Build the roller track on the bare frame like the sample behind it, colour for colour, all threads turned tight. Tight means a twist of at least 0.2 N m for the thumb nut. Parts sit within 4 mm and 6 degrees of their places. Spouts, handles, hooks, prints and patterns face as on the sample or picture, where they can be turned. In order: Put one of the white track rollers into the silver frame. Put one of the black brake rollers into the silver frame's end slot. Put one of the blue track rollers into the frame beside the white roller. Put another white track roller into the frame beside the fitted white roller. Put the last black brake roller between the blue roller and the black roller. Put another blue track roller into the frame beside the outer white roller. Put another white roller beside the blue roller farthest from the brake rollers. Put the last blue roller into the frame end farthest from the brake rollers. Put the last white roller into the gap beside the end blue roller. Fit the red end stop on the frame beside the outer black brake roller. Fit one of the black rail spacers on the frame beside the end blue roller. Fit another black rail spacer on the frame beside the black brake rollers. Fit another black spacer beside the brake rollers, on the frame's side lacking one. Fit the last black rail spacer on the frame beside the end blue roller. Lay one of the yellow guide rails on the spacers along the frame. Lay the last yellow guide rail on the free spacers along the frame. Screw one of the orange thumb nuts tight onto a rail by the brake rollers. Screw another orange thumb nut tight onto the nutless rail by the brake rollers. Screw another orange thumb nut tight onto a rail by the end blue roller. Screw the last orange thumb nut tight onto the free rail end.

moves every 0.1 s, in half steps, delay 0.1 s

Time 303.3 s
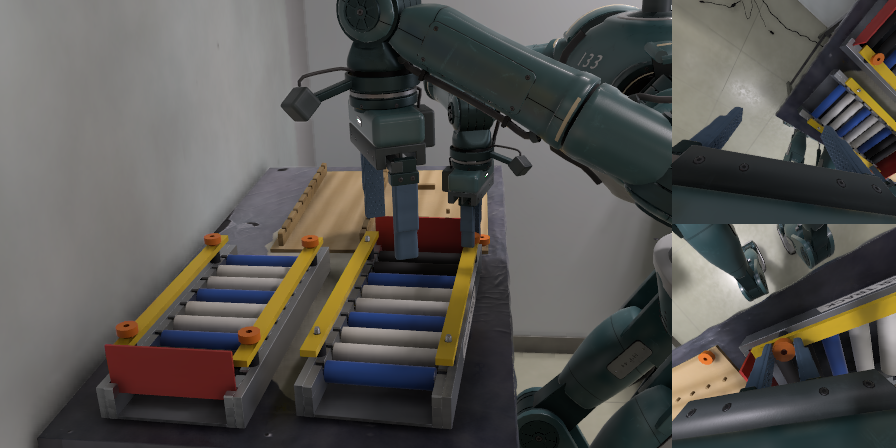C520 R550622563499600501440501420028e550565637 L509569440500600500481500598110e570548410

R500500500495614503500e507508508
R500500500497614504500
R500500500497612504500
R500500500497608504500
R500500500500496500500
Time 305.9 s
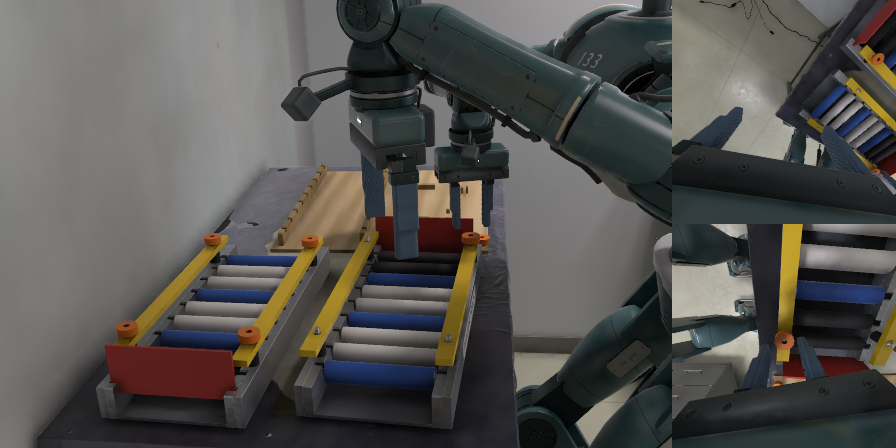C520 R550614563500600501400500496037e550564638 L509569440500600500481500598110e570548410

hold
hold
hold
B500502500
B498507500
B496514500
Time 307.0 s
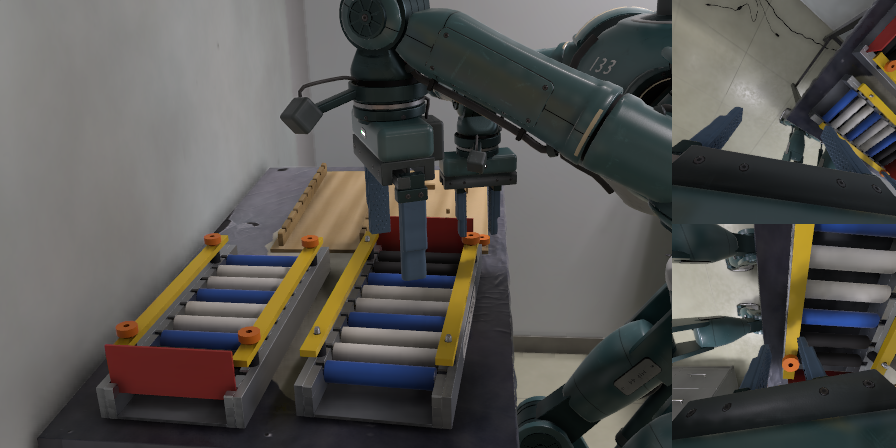C520 R551614545500600501400500496037e551564622 L510569422500600500481500598110e571548394

B492532500
B493528500
B495523500
B496517500
B498509500
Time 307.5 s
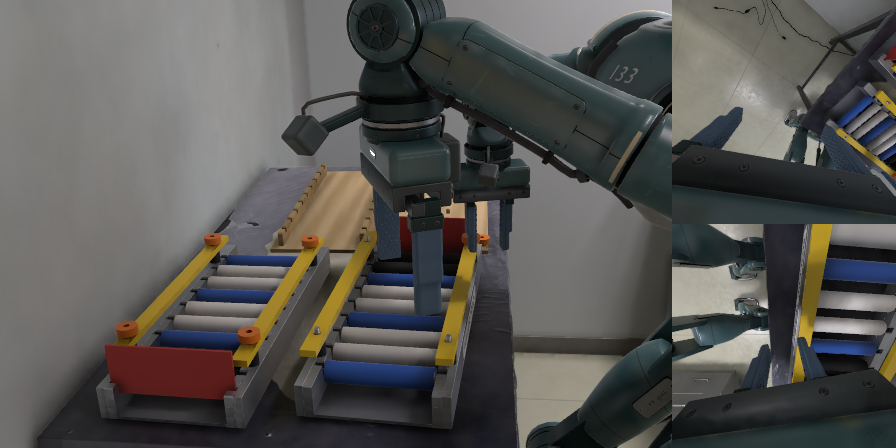C520 R552614532500600501400500496037e552564607 L511569409500600500481500598110e572548380

hold
hold
hold
hold
hold
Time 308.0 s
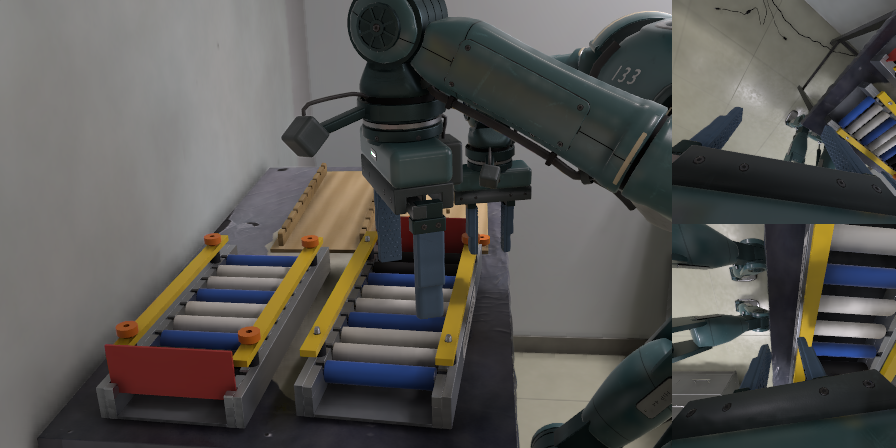C520 R552614532500600501400500496037e552564607 L511569409500600500481500598110e572548379

hold
R497500511500500500504
R495500525
R492500548500502500500
R486502571500504500500
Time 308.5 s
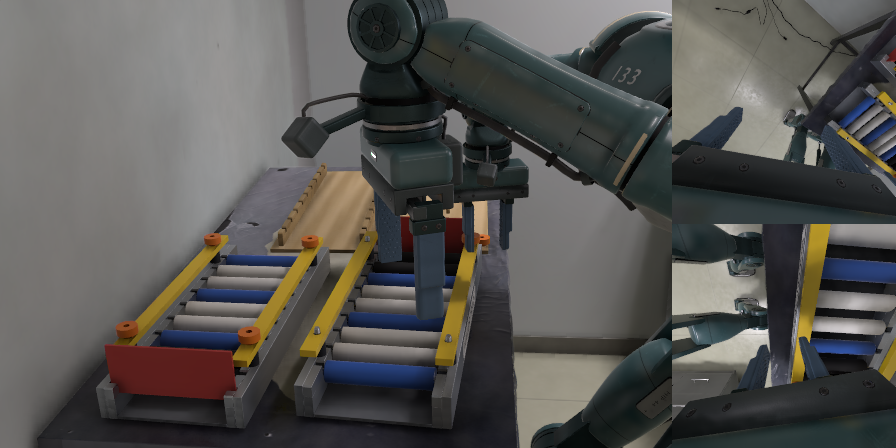C520 R551614538500600501400500497041e555564612 L511569409500600500481500598110e572548379

R482502589500504500500
R480502602500506500500
R478502607500506500500
R478502607500506500500
R479502604
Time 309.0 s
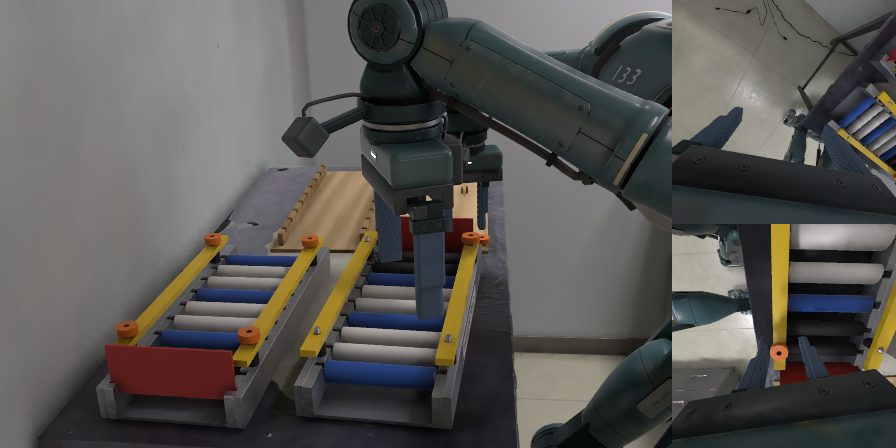C520 R545615566500600500400500502041e577563632 L511569409500600500481500598110e572548379

R479502604502504499500
R478502607502506499500
R478502607500506500500
R477502605500506500500
R477504605
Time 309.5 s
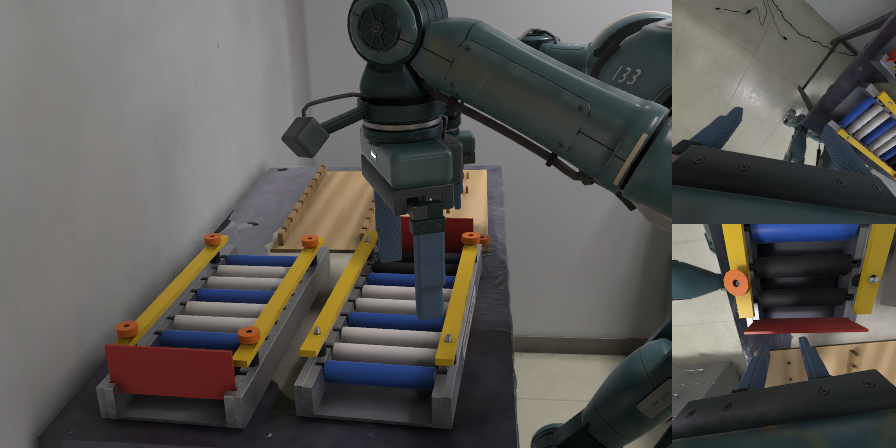C520 R540615591500600500400501506041e597561640 L511569409500600500481500598110e572548379

R477504605501504502500
R480506606501506502500
R480510606
R479516604502504499500e515494503
R480528602502506499500
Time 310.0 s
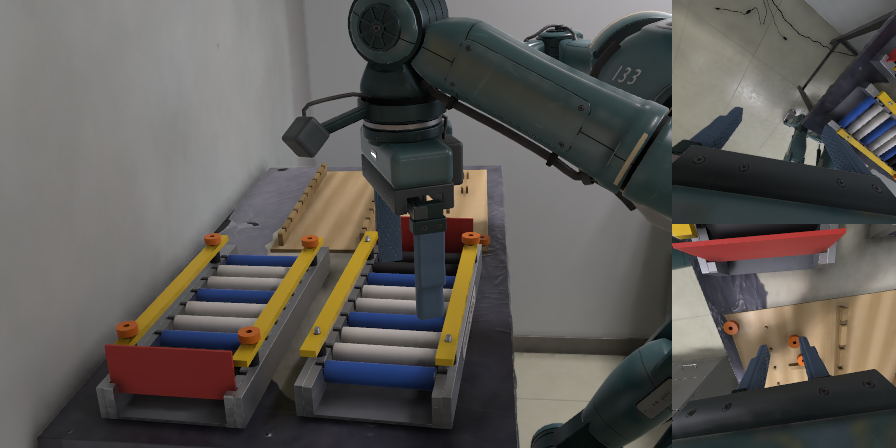C520 R535618619500600500401500510041e606560642 L511569409500600500481500598110e572548379

R481538595
R485554574501504502500
R489560551
R495550525
R498532508
